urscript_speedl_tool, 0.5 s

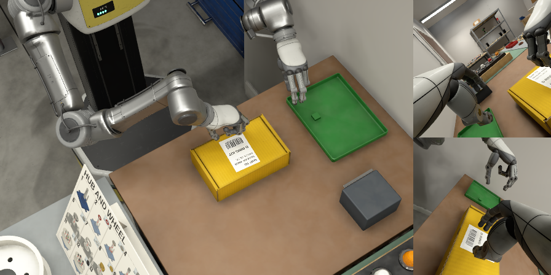R -25 1505 965, 1 100 0, 94 -1 35, 45, tips 14 22 134, 25 83 135, 7 82 135, -11 44 71. L 167 1463 1064, 13 91 -40, -26 42 87, 58, tips 13 -14 135, 26 -88 136, 7 -89 136, -11 -43 71. Base. Camera 1646, -4 85 53, 100 5 0

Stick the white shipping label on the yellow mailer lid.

speedl(in_tool([-0.063, -0.199, -0.073, -0.12, -0.02, 0.62]), a=5) # right
rq_move(111) # right
set_thumb([-0.001, -0.004, 0.000]) # right
set_index([0.000, 0.003, 0.000]) # right
set_middle([0.000, 0.004, 0.000]) # right
set_ring([0.000, 0.000, 0.002]) # right
speedl(in_tool([0.001, 0.000, 0.001, 0.00, 0.00, 0.00]), a=5) # left
rq_move(111) # left
set_thumb([0.000, 0.000, 0.000]) # left
set_index([0.000, 0.000, 0.000]) # left
set_middle([0.000, 0.000, 0.000]) # left
set_ring([0.000, 0.000, 0.000]) # left
set_base([0.000, 0.000, 0.000])
